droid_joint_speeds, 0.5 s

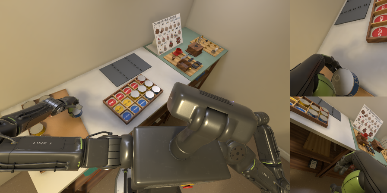R joints -48 49 64 134 88 -73 -16, 276 -399 145, 7 5 -100, 92 38 8, 28, tips 15 25 124, 24 68 125, 6 69 125, -10 40 66, -22 39 59. L joints 16 116 -49 120 77 -18 30, 352 468 106, -2 1 -100, -100 1 2, 59, tips 15 -9 124, 24 -84 125, 6 -82 125, -10 -41 57, -22 -42 51. Torso joints 459. Base. Camera -90 165 851, 59 -14 -80, -7 -99 12

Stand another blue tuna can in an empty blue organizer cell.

[0.00, 0.00, 0.00, 0.00, 0.00, 0.00, 0.00, 0.70, 0.000, 0.000, 0.000, 0.000, 0.000, 0.000, 0.000, 0.000, 0.000, 0.000, 0.000, 0.000, 0.000, 0.000, 0.000, 0.14, -0.96, 0.56, 0.39, -0.75, -1.35, 0.65, 0.54, 0.000, 0.000, 0.000, 0.000, 0.000, 0.000, 0.000, 0.000, 0.000, 0.000, 0.000, 0.000, 0.000, 0.000, 0.000, 0.001, 0.000, 0.000, 0.000]
